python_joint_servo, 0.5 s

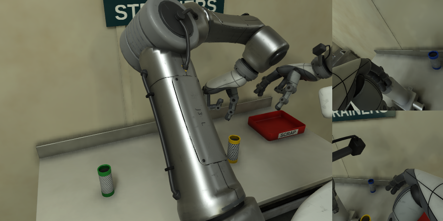R joints 57 95 -15 129 -85 71 -91, 452 -216 226, 18 58 -80, 96 -29 0, 83, tips 10 1 134, 25 100 136, 6 100 135, -11 43 71. L joints 135 30 -96 89 -74 100 -56, 491 -51 197, 0 1 -100, -68 -74 -1, 44, tips 13 -19 134, 26 -82 136, 6 -76 133, -11 -44 71. Torso joints 503. Base. Camera -29 402 574, 77 -42 -47, -49 -87 -2
right.servo_j([1.002, 1.657, -0.264, 2.252, -1.487, 1.245, -1.588])
right.gripper.move(0.083)
right.move_thumb(0.010, 0.001, 0.134)
right.move_index(0.025, 0.100, 0.136)
right.move_middle(0.006, 0.100, 0.135)
right.move_ring(-0.011, 0.043, 0.071)
left.servo_j([2.349, 0.522, -1.672, 1.552, -1.283, 1.745, -0.983])
left.gripper.move(0.044)
left.move_thumb(0.013, -0.019, 0.134)
left.move_index(0.026, -0.082, 0.136)
left.move_middle(0.006, -0.076, 0.133)
left.move_ring(-0.011, -0.044, 0.071)
torso.move(0.503)
base.move(0.000, 0.000, 0.000)

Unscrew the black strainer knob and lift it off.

right.servo_j([1.001, 1.661, -0.260, 2.255, -1.485, 1.243, -1.587])
right.move_ring(-0.010, 0.043, 0.071)
left.servo_j([2.313, 0.560, -1.691, 1.522, -1.333, 1.725, -1.054])
left.gripper.move(0.051)
left.move_index(0.026, -0.083, 0.136)
left.move_middle(0.008, -0.089, 0.137)
